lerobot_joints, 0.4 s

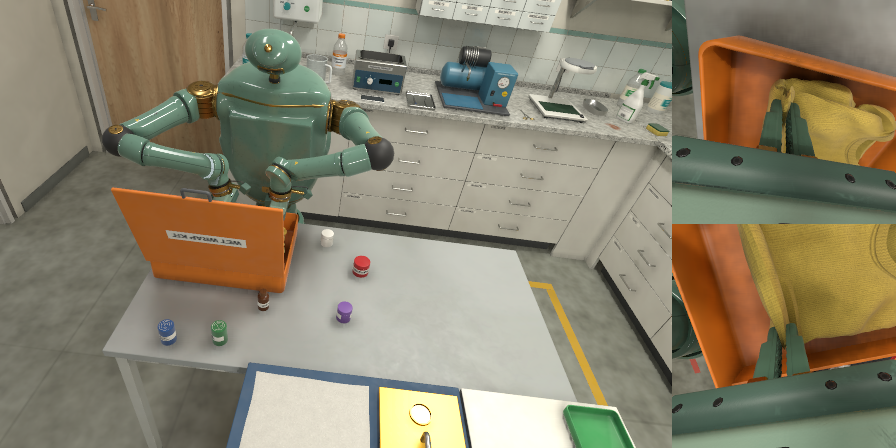R joints 90 39 -94 127 -128 82 -24, 385 -69 74, 4 29 -96, 100 -1 3, 7. L joints 109 24 -113 122 109 -82 31, 378 70 72, 2 -1 -100, 100 0 2, 6. Torso joints 270. Base. Camera 1436 226 941, -79 2 -62, -6 99 11
{"right_j1.pos": 90.0, "right_j2.pos": 39.2, "right_j3.pos": -94.5, "right_j4.pos": 126.8, "right_j5.pos": -128.1, "right_j6.pos": 81.6, "right_j7.pos": -24.3, "right_grip.pos": 7, "left_j1.pos": 109.4, "left_j2.pos": 23.6, "left_j3.pos": -112.9, "left_j4.pos": 122.1, "left_j5.pos": 109.2, "left_j6.pos": -81.8, "left_j7.pos": 31.5, "left_grip.pos": 6, "t1.pos": 270.0, "forward.pos": 0.0, "left.pos": 0.0, "turn_left.pos": 0.0}

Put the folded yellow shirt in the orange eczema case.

{"right_j1.pos": 88.8, "right_j2.pos": 39.3, "right_j3.pos": -95.1, "right_j4.pos": 127.3, "right_j5.pos": -129.1, "right_j6.pos": 81.0, "right_j7.pos": -23.4, "right_grip.pos": 4, "left_j1.pos": 108.3, "left_j2.pos": 23.3, "left_j3.pos": -113.5, "left_j4.pos": 122.5, "left_j5.pos": 107.9, "left_j6.pos": -81.3, "left_j7.pos": 32.2, "left_grip.pos": 4, "t1.pos": 270.0, "forward.pos": 0.0, "left.pos": 0.0, "turn_left.pos": 0.0}
